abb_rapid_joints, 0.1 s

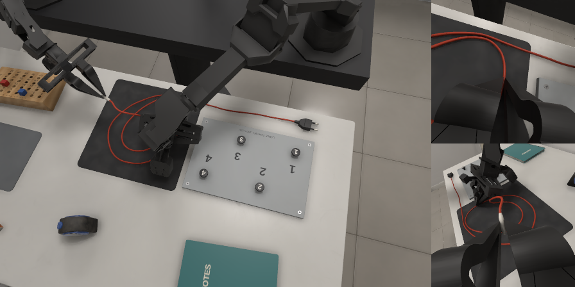R joints 41 24 98 60 24 102, 441 -43 918, 27 71 -65, 94 -35 2, 5. L joints 35 61 43 21 106 35, 416 138 813, -60 0 -80, -1 100 0, 2. Camera 707 329 1467, -35 -12 -93, -26 97 -3
T_ROB_R: MoveAbsJ [41.0,24.2,97.6,60.0,24.1,101.8], vmax, fine, tool0;
T_ROB_R: g_MoveTo 5.4;
T_ROB_L: MoveAbsJ [34.7,61.5,43.1,21.1,106.2,35.2], vmax, fine, tool0;
T_ROB_L: g_MoveTo 2.4;

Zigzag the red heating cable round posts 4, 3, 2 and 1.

T_ROB_R: g_MoveTo 0.0;
T_ROB_L: MoveAbsJ [34.7,60.2,45.3,20.8,105.7,35.3], vmax, fine, tool0;
T_ROB_L: g_MoveTo 0.0;
